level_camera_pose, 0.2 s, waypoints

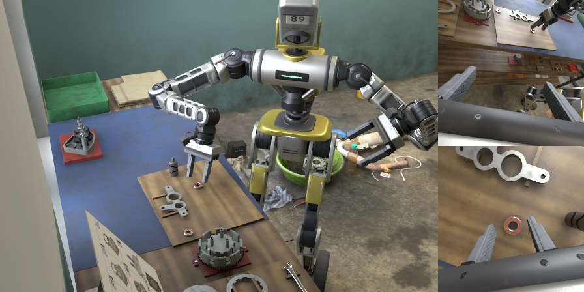R -87 959 1343, -19 94 -28, -83 0 56, 53. L 404 794 1244, -82 57 1, -10 -16 98, 110. Base. Camera 1864, -1 53 85, 100 2 0
R478740586481594472417500556053 L601699561418557501490484598110 B500500500

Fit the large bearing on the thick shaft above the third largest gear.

R478743586
